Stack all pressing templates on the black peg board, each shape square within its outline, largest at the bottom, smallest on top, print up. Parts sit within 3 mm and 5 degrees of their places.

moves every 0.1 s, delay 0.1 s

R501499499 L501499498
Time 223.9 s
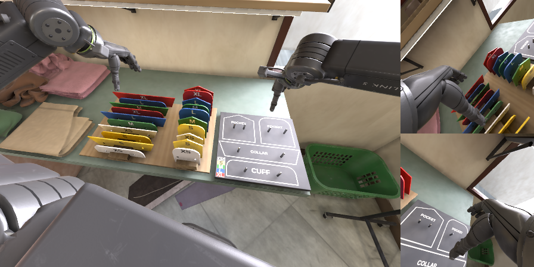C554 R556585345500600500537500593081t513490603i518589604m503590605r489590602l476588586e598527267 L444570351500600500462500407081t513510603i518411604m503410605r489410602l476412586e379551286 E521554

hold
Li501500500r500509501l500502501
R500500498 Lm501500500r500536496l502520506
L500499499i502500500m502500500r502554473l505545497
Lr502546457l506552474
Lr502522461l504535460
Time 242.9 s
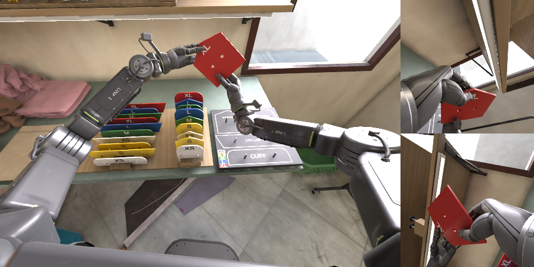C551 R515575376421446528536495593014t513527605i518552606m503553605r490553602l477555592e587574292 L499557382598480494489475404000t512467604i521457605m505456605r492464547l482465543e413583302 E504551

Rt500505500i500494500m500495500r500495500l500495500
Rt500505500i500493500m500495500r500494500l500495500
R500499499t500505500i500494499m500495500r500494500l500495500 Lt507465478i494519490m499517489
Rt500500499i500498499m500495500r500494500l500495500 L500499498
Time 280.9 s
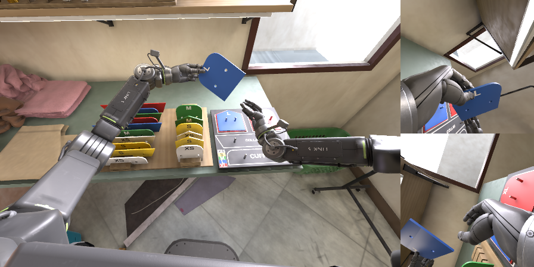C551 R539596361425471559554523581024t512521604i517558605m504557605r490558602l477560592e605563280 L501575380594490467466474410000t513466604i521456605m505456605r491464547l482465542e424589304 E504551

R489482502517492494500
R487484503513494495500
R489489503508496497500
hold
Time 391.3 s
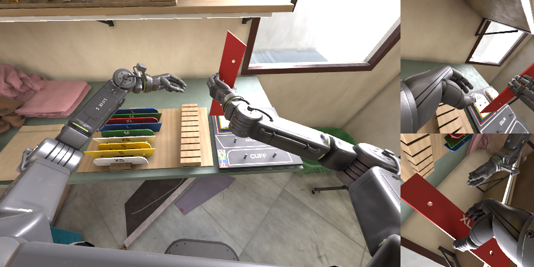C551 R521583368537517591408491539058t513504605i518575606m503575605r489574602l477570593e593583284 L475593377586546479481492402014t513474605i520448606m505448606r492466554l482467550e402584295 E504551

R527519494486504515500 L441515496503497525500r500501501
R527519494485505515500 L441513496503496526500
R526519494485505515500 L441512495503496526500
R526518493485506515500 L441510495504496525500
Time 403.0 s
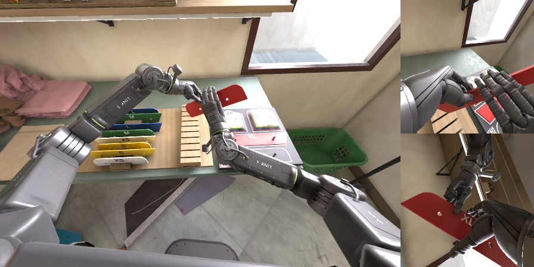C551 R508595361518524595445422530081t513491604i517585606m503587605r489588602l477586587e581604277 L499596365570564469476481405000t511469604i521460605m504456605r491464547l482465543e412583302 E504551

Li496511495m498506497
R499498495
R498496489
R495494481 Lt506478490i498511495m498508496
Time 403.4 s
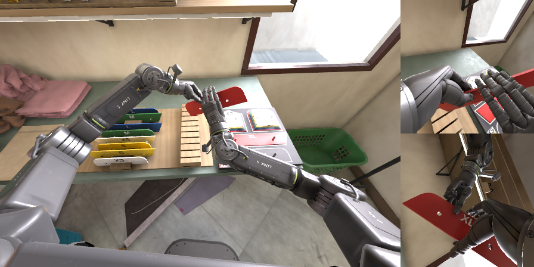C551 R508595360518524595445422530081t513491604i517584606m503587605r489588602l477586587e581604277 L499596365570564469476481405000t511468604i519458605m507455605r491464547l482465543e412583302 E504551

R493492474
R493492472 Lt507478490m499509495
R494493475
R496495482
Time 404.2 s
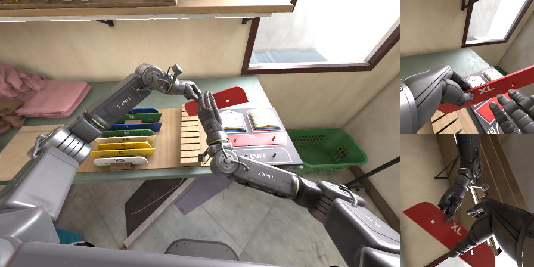C551 R505592349518524595445422530081t513491604i517584606m503587605r489588602l477586587e581606274 L499596365570564469476481405000t512467604i519457606m507456605r491464547l482465543e412583302 E504551

hold
R500501501502502501500t500504501i500500499m500499501r500496500l500497502
R499504502503505503500t500507502i500501500m500498501e490504502
R499507505505508504500t500504500i500502499m500497500r500499500l500499501
R499508508507510505500t500502501i500504499m500500499r500499500l500499500
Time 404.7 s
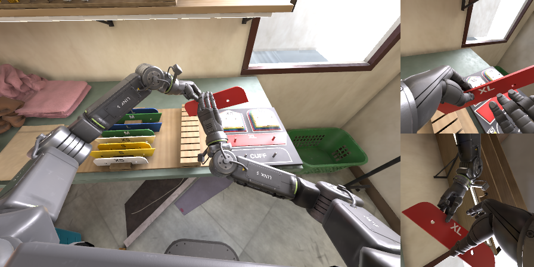C551 R505592350520523595447421530078t513494605i517582606m503587606r489585602l477584588e580607274 L499596365570564469476481405000t512467604i519457606m507456605r491464547l482465543e412583302 E504551

R501509515506509504500t500506501i501500500m500499500
R504508520504507503500t500499499i500502499m500498500 Lt507478490m497510495
R506506522t500501500i500502499m500499500
R507504520t500504500i500499500m500498500r500496500l499500500
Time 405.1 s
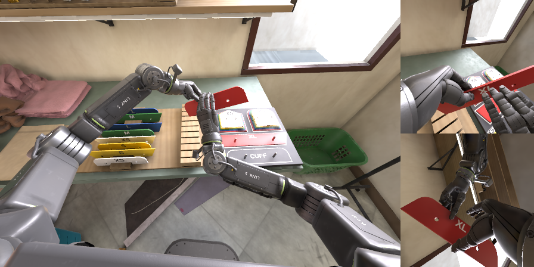C551 R506595355529517594454416530073t513499605i518584606m503584605r489584602l478581589e573609275 L499596365570564469476481405000t512467604i519457606m507456605r491464547l482465543e412583302 E504551

R506501513t500502500i500497500m500496500l499495502
Rt500507499i500490500m500490500r500491500l499495502
R503499501t500506499i500489500m500489500r500495500l500495501
R502499499t500502500m500495500r500496500
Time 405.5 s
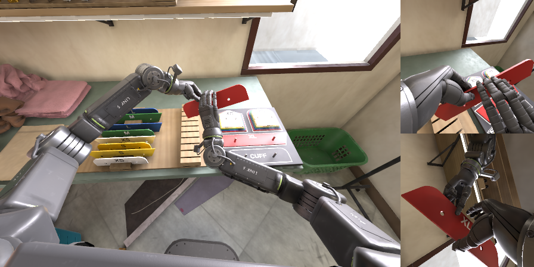C551 R507596360530517594455416530066t513502605i517580606m503580605r489579602l477576591e573609276 L499596365570564469476481405000t513468604i519456606m506456605r491464547l482465543e412583302 E504551

Rt500497500m500496500r500496500
Rt500505500i500501500m499500500r500494500l499500499
Rt500511500i500498500m500499500r500497500l499503499
Rt500512500m500499500r500497500l499502499
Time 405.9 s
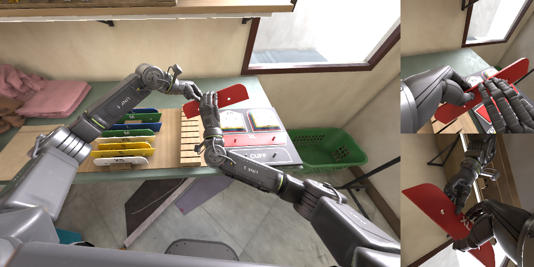C551 R508596360530517594455416530057t513504605i518574606m503573605r489572602l478570593e573609276 L499596365570564469476481405000t513468604i519456606m506457605r491464547l482465543e412583302 E504551

Rt501512500i500495500m500497500r500498500l499501499
Rt502512499i500494500m500496500r500496500l499499499
Rt502513499i500494500l499499499
Rt502511499l499500498
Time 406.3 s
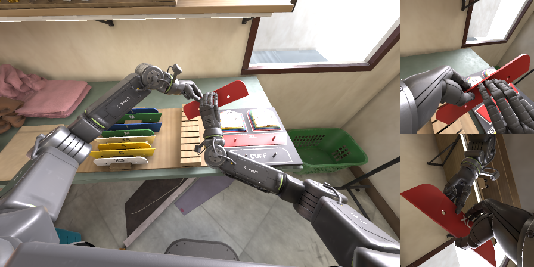C551 R508596360530517594454416530050t511509605i518572606m503570605r489569602l478568594e573609276 L499596365570564469476481405000t514468604i519456606m506457605r491464547l482465543e412583302 E504551

Rt501505500i500497500m500499500l499503499
Rt500499500i500499500m500501500r500502500l500501500
Rt500499500i500501500m500502500r500503500l500503500
Rt500498500i500502500m500503500r500504500
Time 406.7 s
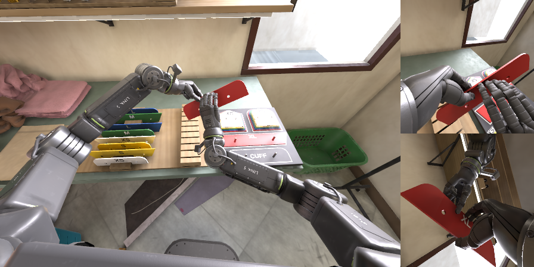C551 R508596360530517594454416530050t511508605i518572606m503570605r489568602l477569593e573609276 L499596365570564469476481405000t514468604i519456606m506457605r491464547l482465543e412583302 E504551

Rt501498500i500504500m500504500r500504500l500501500
Rt501498500i500504500m500504500r500504500l500503499
Rt501491500i500509500m500509500r500511500l500508498
Rt501484498i500513499m500514500r500515500l499515494
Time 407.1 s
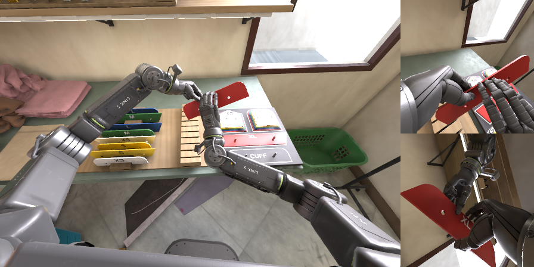C551 R508596360530517594454416530059t512504605i518576606m503574605r489573603l478570593e573609276 L499596365570564469476481405000t514468604i519456606m506457605r491464547l482465543e412583302 E504551

Rt501486498i500510499l499513495
Rt501493499
Rl499506497 Lt504478491
Rl499506497
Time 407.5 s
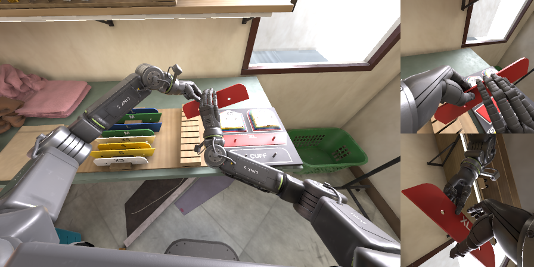C551 R508596360530517594455416530081t512490603i518588605m503587605r489587603l478581589e573609276 L499596365570564469476481405000t514468604i519456606m506457605r491464547l482465543e412583302 E504551

hold
Rt500501500
hold
hold
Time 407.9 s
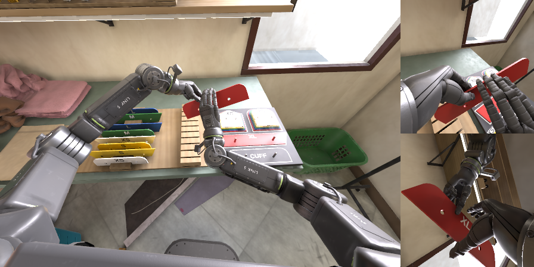C551 R508596360530517594455416530081t513491604i518588605m503588605r489587603l477585587e573609276 L499596365570564469476481405000t513468605i519456606m506457605r491464547l482465543e412583302 E504551

R499498496
R498495491
R496492484
R494489478
R493489476
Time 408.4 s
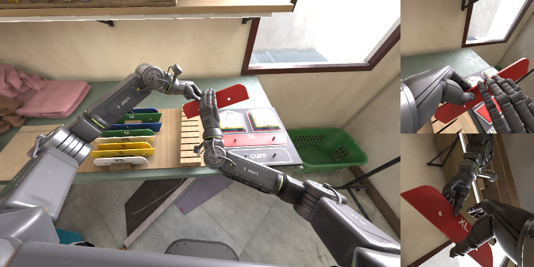C551 R507595358530517594455416530081t513491604i518588605m503588605r489587603l477586587e573609276 L499596365570564469476481405000t513468605i519456606m506457605r491464547l482465543e412583302 E504551

R494490478
R496493484 Lt504478490i498512495m499508496
hold
R499497496
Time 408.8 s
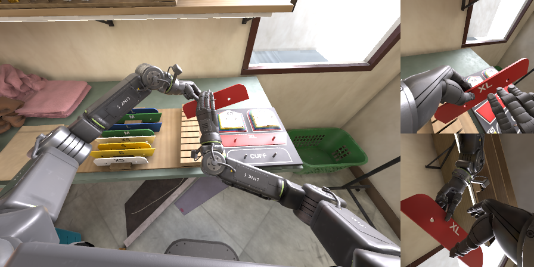C551 R505592350530517594454416530081t513491604i518588605m503588605r489587603l477586587e573611274 L499596365570564469476481405000t513468605i521456606m506456605r491464547l482465543e412583302 E504551

Li496510496m498510495
hold
hold
R501501500499499501500t500504501i500497501m500497500r500498500l500498501
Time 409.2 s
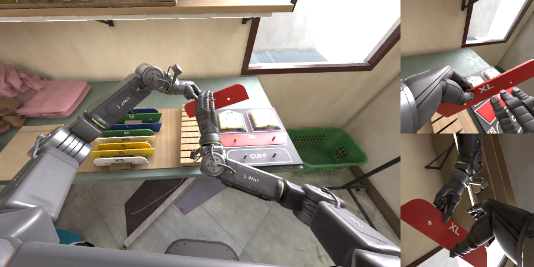C551 R504591350530517594455416530081t513491604i518588605m503588605r489587603l477586587e573611274 L499596365570564469476481405000t513467605i522456606m507456605r491464547l482465543e412583302 E504551

R503503503497497501500t500506501i500499500m500499500r500496500
R505506508495496501500t500511502i500497501m500498500
R507508514494496501500t500501500i500497500m500497500
R507508518495497501500t500504501i499500500m500498500
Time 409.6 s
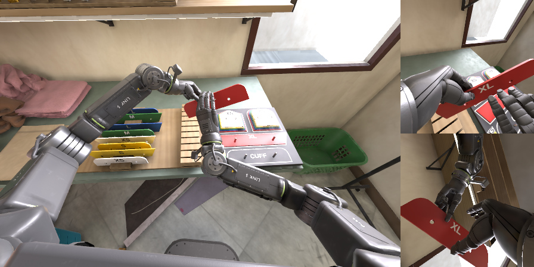C551 R505592351527520594454417531076t513497605i518584606m503586605r489584603l477582589e574610274 L499596365570564469476481405000t513467604i521456606m506456605r491464547l482465543e412583302 E504551

R507507520t500496499i500502499m500498500
R505505518i500500499
R505504515t500500499m500497500r500498500l500497501
R504501509t500507500i500493500m500492500r500493500l500495502
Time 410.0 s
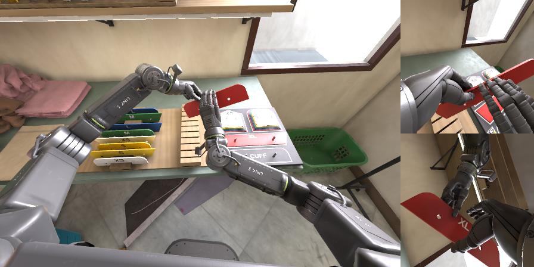C551 R507595358525524594454418533074t513497605i517584605m503584605r489584603l477582589e575609275 L499596365570564469476481405000t513467604i521456606m506456605r491464547l482465543e412583302 E504551

R504499504t500506500i500489500m500489500r500489500l500495502
Rt500506500i500494500m500495500l499496501
Rt500505500i500495500m500495500r500496500
Ri500499500m501500500r500496500l499497500
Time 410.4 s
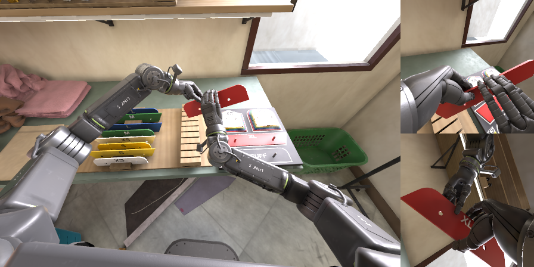C551 R508595360525524594454418533060t513502604i517575605m503575605r489574603l478574592e575608275 L499596365570564469476481405000t513467604i521456606m506456605r491464547l482465543e412583302 E504551

Rt500509501i500496501m500498500r500500499l499499499 Lt505479490m498511494
Rt500514500i500494500m500497499r500499500l499501499
Rt500515500i500493500r500499500l499502499
Rm500496500r501497500l499502498 Lm497511493
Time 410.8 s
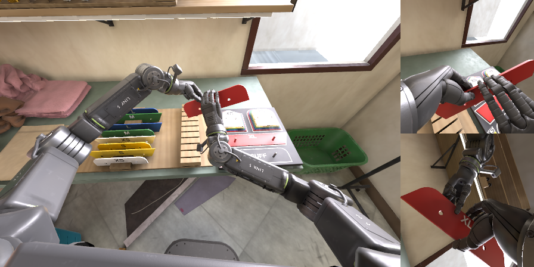C551 R508595360525524594454418534058t513504605i517575606m503575605r489574602l478569593e576608275 L499596365570564469476481405000t514467604i521456606m508456605r491464547l482465543e412583302 E504551

Ri500493500
hold
Lt505478490m503506497
R501499498 L501500499t503488496i498505498m502503499
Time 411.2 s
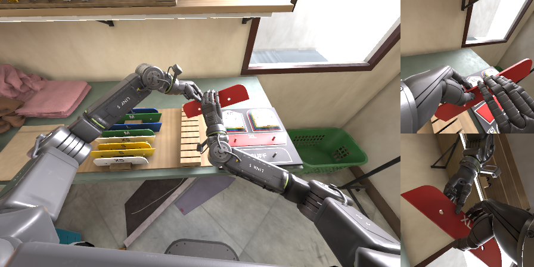C551 R508596360525525594454418534058t513504605i518575605m503575605r490573602l477570592e575608275 L499596365570564469476481405000t514468604i521456606m501457604r491464547l482465543e412583302 E504551

R502500498 L502500498t499500500i500501500m499500500
L503500498t499501500i500499500m498500500
R502500498 Lt500502500i500498500m499499500
Lt500501500i500496501m499498500
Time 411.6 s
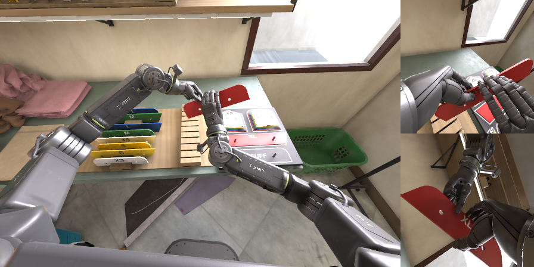C551 R509596360525525594454418534058t513504605i518574605m503574606r490573602l477571591e576608275 L499596365570564469476481405001t513470605i522455606m502456605r491464547l482465543e412583302 E504551

Lt500502499i501495500m499497499
L496496501t500505499i500489499m501493500r500501504l500501503
L489490504i499492499r500501503
L478483510500499501500t500503500m503495501r500502504l501502503
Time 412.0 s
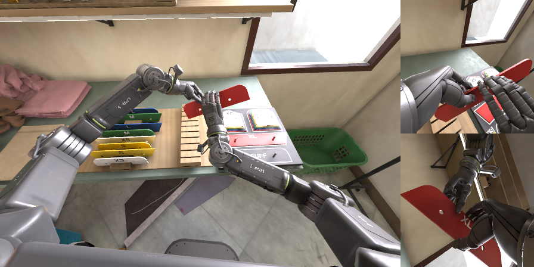C551 R509596360525524594454418534058t513504605i518574605m503574606r490573602l477571591e576608275 L499596365570564469476481405010t513473604i521451607m501451605r491465549l482466545e412582302 E504551

L468478515500498504500t499500500i499498499r500501504l501502503
R503501499499500500500 L460482518501497508500m502499500
R508503498497499501500 L457492518502495514500r500500503
R515506496493498503500 L457503517502493519500l500500501
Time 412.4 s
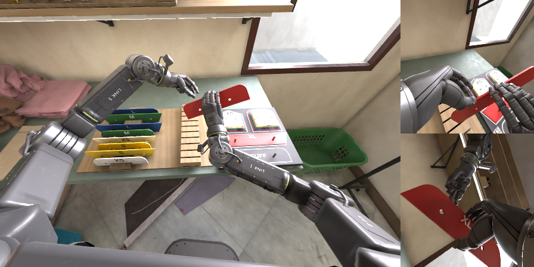C551 R509596360525525594454418534058t513504605i518574605m503574606r490573602l477571591e576608275 L490591369569567471478480404015t513475604i520447605m504448605r492466553l482468548e410578303 E504551

R522509493490497505500 L459510516502492521500m501500500r500500502l500500501
R529512491487496506500 L460513515502492522500
R534514490484496507500e536488485 L459514515503493523500
R537515489482496507500 L456515515503493523500l500499501e494482501
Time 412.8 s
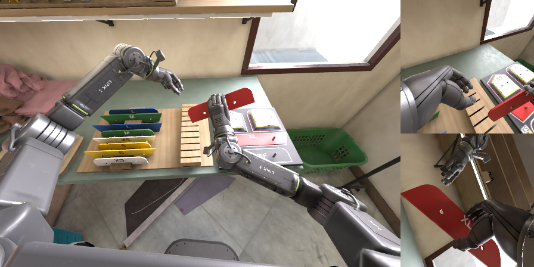C551 R515599358521535591457419540058t513504605i518574605m503574606r490573602l477571591e583607271 L476593376555580477490479403015t512475604i520447605m505448605r492466555l482468549e407573303 E504551

R538516488480497508500 L452516514504494524500e493482501
R538515487480497508500 L447515514505495523500
R536515486479498508500 L443514513505497523500
R535513486479499508500 L439514512505498522500
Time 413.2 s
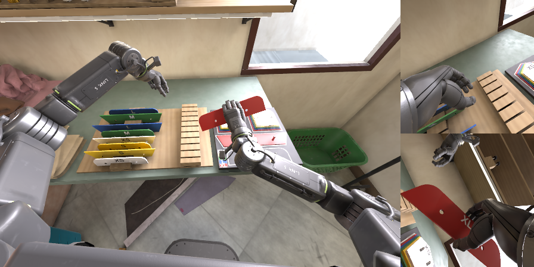C551 R528606354512557581462427557058t513504605i518574605m503574606r490573602l477571591e598600264 L458600382531594485503483401015t512474604i520447605m505448605r492466556l482467550e403567302 E504551

R533512486478500508500 L437512511505500522500
R532510485478501507500 L436512510505501520500
R530508484478503507500 L436512509506502519500
R527507483478504506500 L437514508506502518500
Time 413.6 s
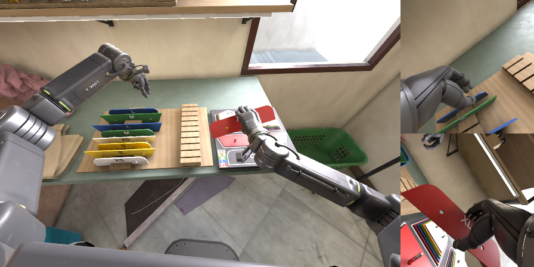C551 R539611349505576564468440574058t513504605i518574605m503574606r490573602l477571591e607592260 L436604387508599491507490401015t512474604i520447605m505448605r492466556l482467550e399565300 E504551

R524506483477505505500t499514499i500493500m500496499r499498500 L439518507505502518500
R522504483477506505500e514475499 L445524506505502516500
R520503483477506505500 L454531505504502513500
R519504483478507504500 L466533503503502510500
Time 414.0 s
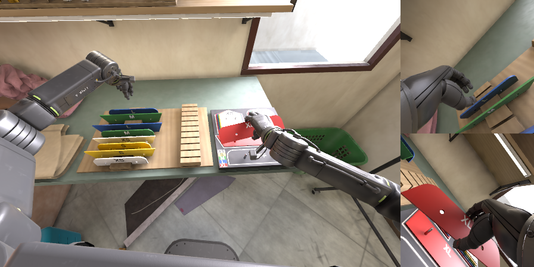C551 R546613344503589546475456587058t513504605i518574605m503574605r489573602l477571591e612586258 L418610390491599496506497400015t512474604i520447605m505448605r492466556l482467550e396566298 E504551

R518506483479507504500 L479530502
R518510483479507504500 L490522500
R517514484480506504500 L497512499501500501500
R516521485481506503500
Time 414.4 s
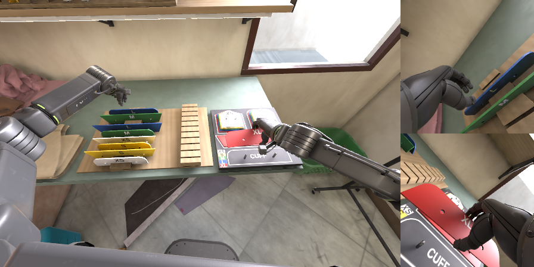C551 R552617337500598520486480597058t513504604i518575605m503575605r489573602l477571591e615580257 L409620391482598499504500400014t512474604i520447605m505448605r492466556l482467550e396570296 E504551

R514527488484505502500 L500500499
R510529490488504502500
R506527494
R503519496
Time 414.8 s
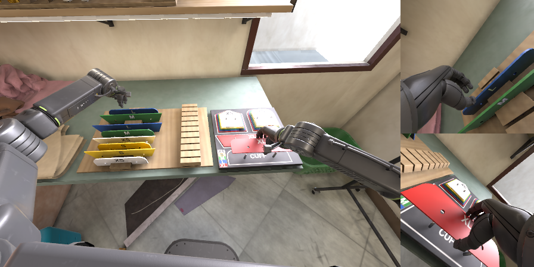C551 R557625332498600503491497600058t513504604i518575605m503575605r489573602l477571591e615581256 L408621391482598499504500400014t512474604i520447605m505448605r492466556l482467550e395570296 E504551

R501510498
hold
hold
R500500499
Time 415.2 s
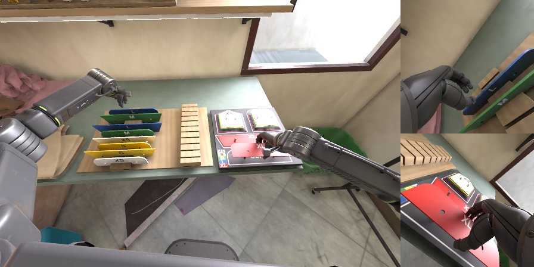C551 R557629332497600501492499600058t513504604i518575605m503575605r489573602l477571591e615582255 L409621391482598499504500400014t512474604i520447605m505448605r492466556l482467550e395570296 E504551

hold
L500501499
R499500499500500497500t501514499 L500507498
R498501499500501495500 L499515498
R497504499501501493500 L498521498
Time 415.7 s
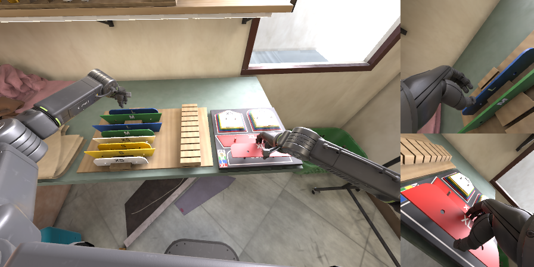C551 R557630332499600501492499600058t513505604i518575605m503575605r489573602l477571591e615582255 L408622391482598499504500400014t512474604i520447605m505448605r492466556l482467550e395570296 E504551

R498508499501501493500 L498525499t500498500i500502500m500503500
R498513499 L498524499t500496500i500504500m500505500
R500517499 L498520499i500504500m500505500
R500519499 L498513498t500497500i500505500m500505500
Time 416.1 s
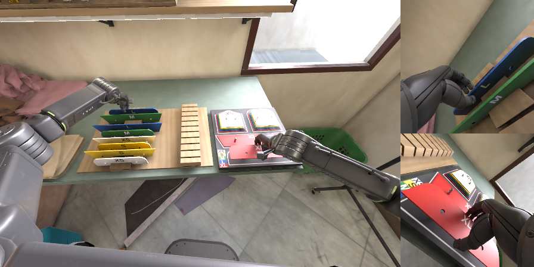C551 R556633332505600502493499600058t513505604i518575605m503575605r489573602l477571591e613584257 L408630391482598499504500400009t512472604i520449605m505451605r492466556l482467550e397573296 E504551

R500518498t500510500i500494500m500496500 Lt500497500i500505500m500505500
R500514499t500503500i500498500m500499500r500501500 Lt500497500i500505500m500505500
R500509499t500499500i500501500m500501500r500502500 Lt500497500i500505500m500504500
Rt500499500i500501500m500501500r500503500l500502500 Li500502500m500502499
